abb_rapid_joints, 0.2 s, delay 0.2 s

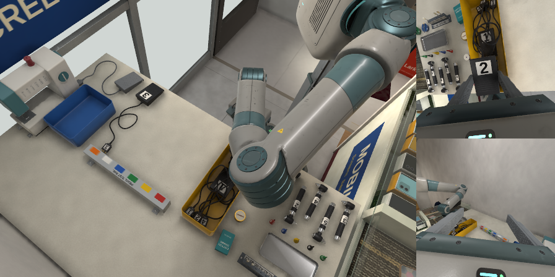R joints 51 32 -15 88 -64 82 -41, 659 -153 528, 3 99 -14, 99 -4 -14, 128. L joints 79 42 -119 142 64 -91 -27, 321 264 152, -7 29 -96, 72 -64 -24, 69. Torso joints 926. Camera 553 672 966, -11 -47 -87, -99 11 6
T_ROB_R: MoveAbsJ [50.5,31.9,-15.2,87.6,-63.7,82.4,-40.7], vmax, fine, tool0;
T_ROB_R: g_MoveTo 128.0;
T_ROB_L: MoveAbsJ [79.1,42.2,-118.6,142.1,63.9,-90.8,-27.4], vmax, fine, tool0;
T_ROB_L: g_MoveTo 69.3;
Set_torso [925.8];

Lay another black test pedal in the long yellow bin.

T_ROB_R: MoveAbsJ [50.5,31.9,-15.2,87.6,-63.7,82.3,-40.7], vmax, fine, tool0;
T_ROB_L: MoveAbsJ [66.2,30.3,-128.0,142.2,39.0,-107.0,-6.8], vmax, fine, tool0;
T_ROB_L: g_MoveTo 59.3;
